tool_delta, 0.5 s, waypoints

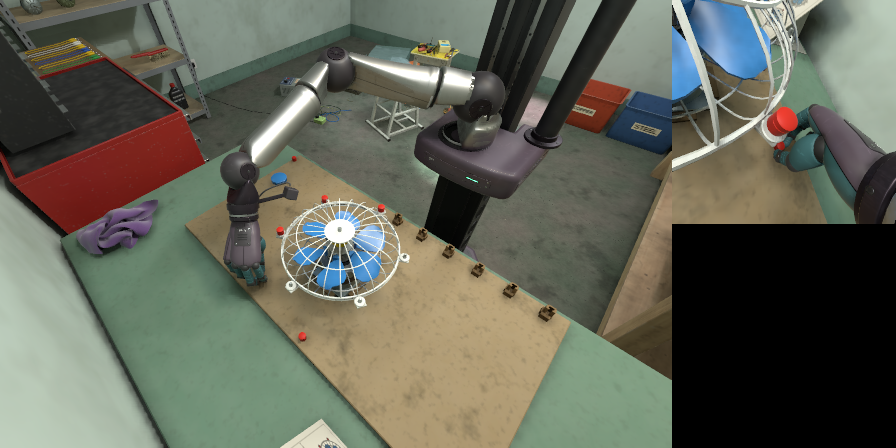R -192 597 371, 0 100 0, 0 0 -100, 9, tips 14 34 125, 25 58 126, 7 58 125, -10 40 66, -21 39 60. Base. Camera 626, -2 76 65, 100 3 0

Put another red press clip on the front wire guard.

R500500500500500500491t501510497i498494498m499497498r500500497l501500497 B500500500
